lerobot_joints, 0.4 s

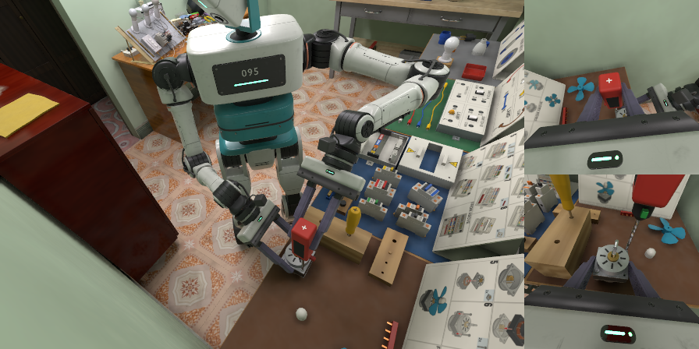R joints 19 0 -23 99 -151 68 -23, 551 41 42, 51 60 -62, 77 -64 0, 74. L joints 87 43 -82 105 -110 48 24, 596 49 230, 57 -54 -62, -69 -72 0, 42. Torso joints 369. Base. Camera 863 -25 759, -66 1 -75, 13 99 -10
{"right_j1.pos": 19.3, "right_j2.pos": 0.0, "right_j3.pos": -23.2, "right_j4.pos": 98.9, "right_j5.pos": -151.3, "right_j6.pos": 68.4, "right_j7.pos": -23.2, "right_grip.pos": 58, "left_j1.pos": 86.9, "left_j2.pos": 43.2, "left_j3.pos": -82.3, "left_j4.pos": 104.7, "left_j5.pos": -109.8, "left_j6.pos": 47.5, "left_j7.pos": 24.2, "left_grip.pos": 33, "t1.pos": 369.0, "forward.pos": 0.0, "left.pos": 0.0, "turn_left.pos": 0.0}

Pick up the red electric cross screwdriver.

{"right_j1.pos": 19.3, "right_j2.pos": -0.1, "right_j3.pos": -23.1, "right_j4.pos": 99.0, "right_j5.pos": -151.4, "right_j6.pos": 68.4, "right_j7.pos": -23.1, "right_grip.pos": 50, "left_j1.pos": 86.1, "left_j2.pos": 43.1, "left_j3.pos": -82.8, "left_j4.pos": 104.4, "left_j5.pos": -110.2, "left_j6.pos": 47.1, "left_j7.pos": 24.1, "left_grip.pos": 25, "t1.pos": 368.5, "forward.pos": 0.0, "left.pos": -0.1, "turn_left.pos": 0.0}
